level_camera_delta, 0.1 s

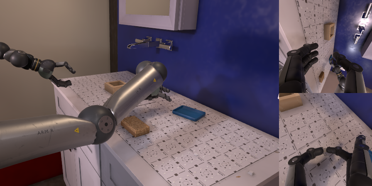R 56 366 961, 11 71 69, 98 -17 2, 6, tips 0 -14 129, 23 88 140, 0 9 131, -23 88 139. L -336 308 1076, 83 43 34, 40 -90 17, 40, tips 0 30 145, 23 -28 146, 0 -28 147, -23 -28 146. Camera 1311, 1 34 94, 100 -3 0

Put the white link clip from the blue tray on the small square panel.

R470499510500481500494t500503498i500507494m500496498r500501499 L500500500500500500501t500500500i500500500m500499500r500500500
